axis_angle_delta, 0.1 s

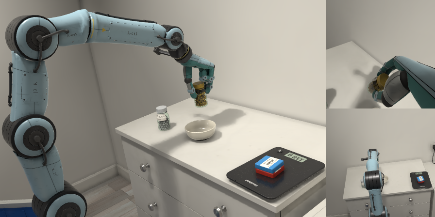R 651 451 135, 0 0 -100, 64 77 0, 40, tips 18 27 148, 28 85 149, 7 84 148, -12 51 67, -26 49 60. Camera 776 -817 552, -20 92 -34, 98 15 -16

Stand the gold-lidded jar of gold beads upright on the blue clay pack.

position: 3.2 -6.4 0.4; rotation: -0.88 -0.45 -0.13 0.4; gripper: 2.5; thumb: 0.1 1.8 -0.4; index: -0.1 -1.0 -0.2; middle: 0.0 -0.8 -0.3; ring: 0.0 0.0 0.0; little: 0.0 0.0 0.0
